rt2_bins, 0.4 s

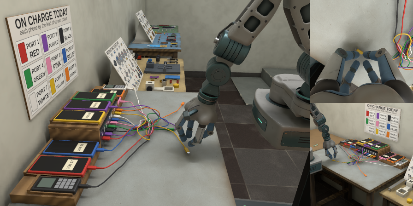R 398 115 53, 24 -10 -96, 18 -97 15, 21, tips 0 -21 158, 21 0 157, 0 20 157, -20 0 157. Base. Camera 433 862 530, 11 -90 -42, -99 -12 0

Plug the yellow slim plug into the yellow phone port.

0 132 123 127 140 138 183 220 128 128 128 128 128 128 128 128 128 128 128 128 128 128 128
